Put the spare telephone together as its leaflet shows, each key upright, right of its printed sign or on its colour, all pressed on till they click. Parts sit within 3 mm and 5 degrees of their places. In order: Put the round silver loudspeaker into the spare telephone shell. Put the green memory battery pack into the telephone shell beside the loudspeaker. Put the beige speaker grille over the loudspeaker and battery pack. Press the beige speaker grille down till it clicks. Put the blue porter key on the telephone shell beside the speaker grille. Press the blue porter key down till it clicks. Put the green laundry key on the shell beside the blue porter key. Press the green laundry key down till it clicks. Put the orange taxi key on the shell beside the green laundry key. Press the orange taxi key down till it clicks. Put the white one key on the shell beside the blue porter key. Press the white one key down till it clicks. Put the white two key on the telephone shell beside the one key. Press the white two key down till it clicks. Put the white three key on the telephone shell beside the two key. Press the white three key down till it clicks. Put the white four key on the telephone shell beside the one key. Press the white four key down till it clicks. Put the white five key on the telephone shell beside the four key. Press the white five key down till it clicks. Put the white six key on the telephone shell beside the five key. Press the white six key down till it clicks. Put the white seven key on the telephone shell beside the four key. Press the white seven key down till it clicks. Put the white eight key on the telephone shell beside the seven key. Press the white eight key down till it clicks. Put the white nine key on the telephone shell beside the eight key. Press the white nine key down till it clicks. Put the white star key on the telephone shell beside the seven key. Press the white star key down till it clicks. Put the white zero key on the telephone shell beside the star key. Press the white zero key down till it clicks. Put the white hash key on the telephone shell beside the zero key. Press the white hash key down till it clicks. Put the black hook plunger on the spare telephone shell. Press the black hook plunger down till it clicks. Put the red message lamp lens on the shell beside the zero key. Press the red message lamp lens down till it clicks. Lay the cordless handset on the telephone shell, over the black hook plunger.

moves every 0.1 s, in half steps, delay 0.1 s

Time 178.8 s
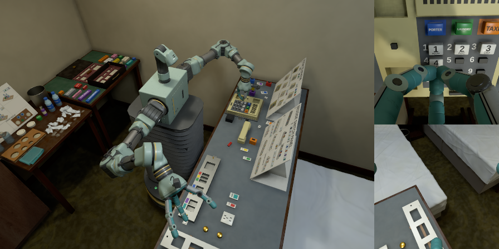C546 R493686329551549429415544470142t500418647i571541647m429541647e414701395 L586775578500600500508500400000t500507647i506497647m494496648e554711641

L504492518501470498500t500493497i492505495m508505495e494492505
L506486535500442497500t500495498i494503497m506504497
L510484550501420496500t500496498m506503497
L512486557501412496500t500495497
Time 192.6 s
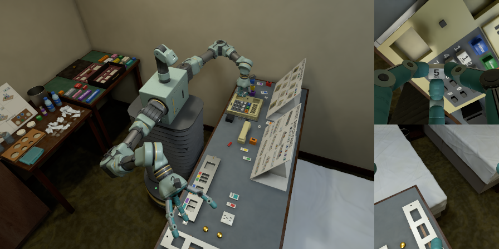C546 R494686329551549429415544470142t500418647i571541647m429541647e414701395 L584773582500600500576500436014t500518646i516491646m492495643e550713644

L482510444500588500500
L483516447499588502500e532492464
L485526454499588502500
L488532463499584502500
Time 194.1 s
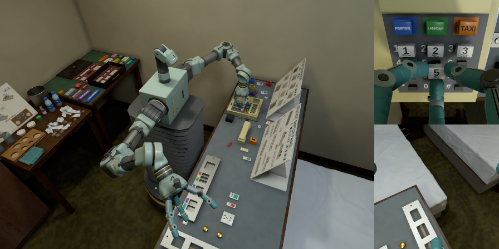C546 R493686329551549429415544470142t500418647i571541647m429541647e414701395 L581779570500600500510500400014t500518646i516491646m492495643e558712636

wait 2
L498506503
L498514503500502500500
L498518503
L499516502
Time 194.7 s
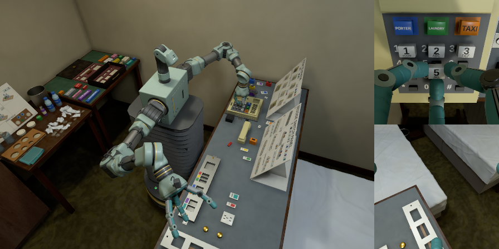C546 R493686329551549429415544470142t500418647i571541647m429541647e414701395 L580781570500600500509500400014t500518646i516491646m492495643e557713637

L499512502
L499512502
hold
hold
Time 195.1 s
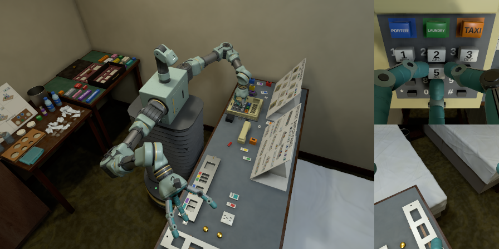C546 R493686329551549429415544470142t500418647i571541647m429541647e414701395 L581783570500600500509500400014t500518646i515491646m492496643e558714636

hold
hold
Lt500496499i497505498
Lt500499500i500500501
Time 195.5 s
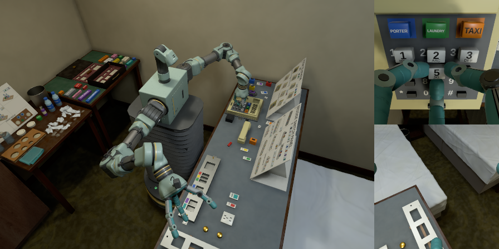C546 R493686329551549429415544470142t500418647i571541647m429541647e414701395 L581783570500600500509500400014t500518646i515491646m492496643e558714636

Lt500501500i501499500m499499500
Lt500502499i503498500m497498500
L499500504t500503499i504498500m496498500
L499500504
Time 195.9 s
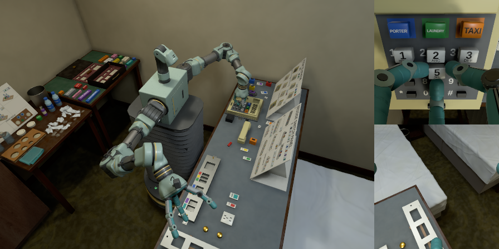C546 R493686329551549429415544470142t500418647i571541647m429541647e414701395 L580783570500600500509500400018t500521646i516491645m490494643e558714636

hold
Li505497501
L500492503i505497502
L500478503i506496502
L500470503
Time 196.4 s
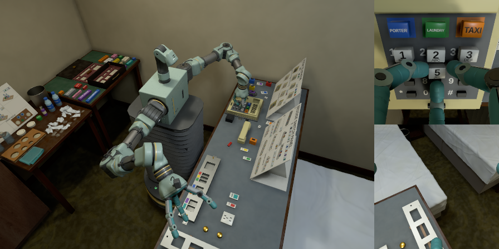C546 R493686329551549429415544470142t500418647i571541647m429541647e414701395 L580783570500600500509500400021t500522646i518490646m488494643e557714637

L499476502
Li499500500m497498501
Li498501500m495497503
Lm495496503
